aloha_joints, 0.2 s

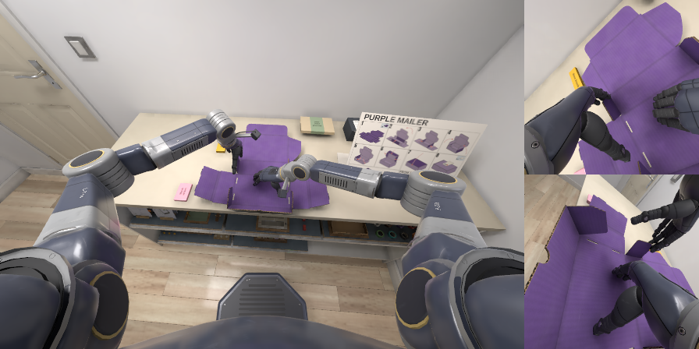R joints 34 67 -107 81 76 -32 -13, 494 -24 14, 2 3 -100, 47 88 4, 96, tips 15 -13 122, 21 107 124, 4 107 125, -13 108 121, -28 105 102. L joints 26 74 -89 73 60 -72 46, 569 103 98, -28 3 -96, -96 7 28, 96, tips 15 15 122, 21 -108 123, 4 -116 122, -12 -110 120, -28 -105 102. Torso joints 602. Base. Head 0 54. Camera 101 -2 655, 59 0 -81, 0 -100 0
[0.451, 1.300, -1.553, 1.267, 1.049, -1.254, 0.798, 1.00, 0.015, 0.015, 0.122, 0.021, -0.108, 0.123, 0.004, -0.116, 0.122, -0.012, -0.110, 0.120, -0.028, -0.105, 0.102, 0.586, 1.162, -1.871, 1.412, 1.333, -0.562, -0.223, 1.00, 0.015, -0.013, 0.122, 0.021, 0.107, 0.124, 0.004, 0.107, 0.125, -0.013, 0.108, 0.121, -0.028, 0.105, 0.102, 0.602, 0.000, 0.000, 0.000, 0.000, 0.941]

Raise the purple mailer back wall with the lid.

[0.444, 1.299, -1.551, 1.251, 1.064, -1.260, 0.785, 1.00, 0.016, 0.015, 0.121, 0.021, -0.109, 0.122, 0.005, -0.098, 0.125, -0.012, -0.110, 0.120, -0.028, -0.107, 0.100, 0.560, 1.140, -1.883, 1.362, 1.346, -0.567, -0.243, 0.94, 0.016, -0.004, 0.125, 0.021, 0.107, 0.123, 0.001, 0.114, 0.125, -0.013, 0.108, 0.121, -0.028, 0.105, 0.102, 0.601, 0.000, 0.000, 0.000, 0.001, 0.939]
